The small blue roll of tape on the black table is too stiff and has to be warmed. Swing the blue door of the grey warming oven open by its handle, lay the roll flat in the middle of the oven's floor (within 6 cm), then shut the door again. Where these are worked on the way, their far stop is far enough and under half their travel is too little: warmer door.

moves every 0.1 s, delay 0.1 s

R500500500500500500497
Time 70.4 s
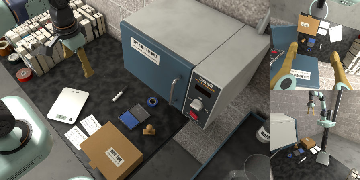C553 R449621371500600500431500573100e412567336

R502501499499498499500
R504503499498496499490
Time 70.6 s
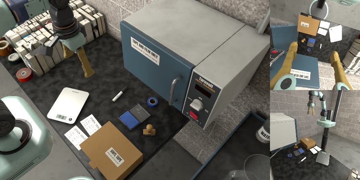C553 R449621371500600500431500573100e412567336

R507506498497492497500
R511508497495489496482
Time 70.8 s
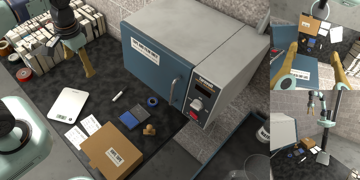C553 R450622371501600498429502570097e413567337

R513510497494486495500
R515511497493485494492
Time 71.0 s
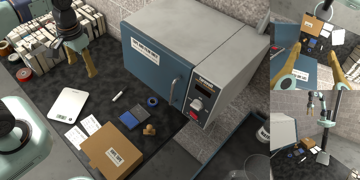C553 R452624370505600494423507563082e413568338

R516511497492484494500
R516511497492484494492
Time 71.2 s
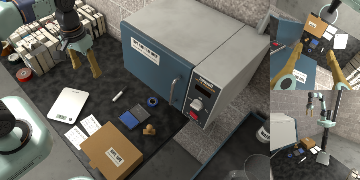C553 R456626370510599490416514553074e414568339

R516510497492483494500
R517510497492483494492
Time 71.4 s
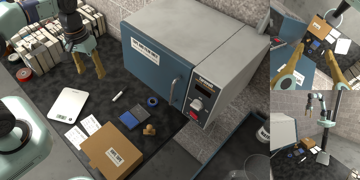C553 R459629369515598485411520542066e415569340

R517510498492483494500
R517510498492484495493
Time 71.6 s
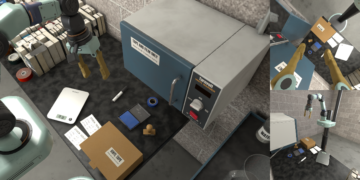C553 R463631368521596481408526529058e416570341

R517509498493484495500
R518509498493484495497
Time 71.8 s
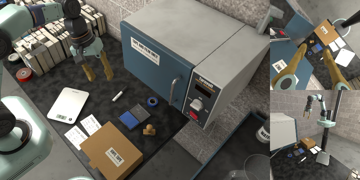C553 R466633368526594478406530516051e417570343

R518509498492483494500
R518509499492483494497
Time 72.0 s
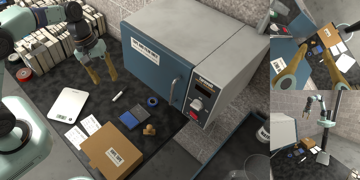C553 R470635367532592477406533503048e417571343

R517509499492483495500
R517508499492484495500
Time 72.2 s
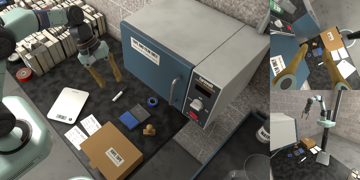C553 R474637367538589476408537489045e418571344

R518508500492484495500
R518508500492483495495
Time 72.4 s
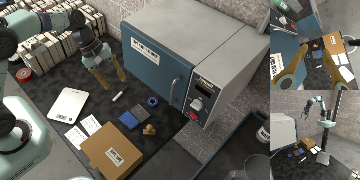C553 R477639367544586475411539476045e419572345

R518507500492483495500
R518507499492483495497
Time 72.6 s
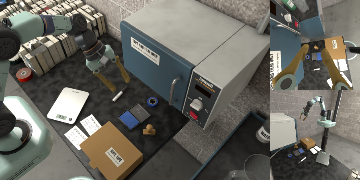C553 R481640367550583476416539463040e419573346

R518507500492484495500
R518507500492484496500
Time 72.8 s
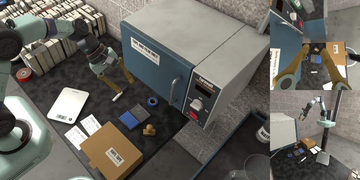C553 R485642366555580477422539451037e420573346

R518507501491483496500
R518507501491483496497
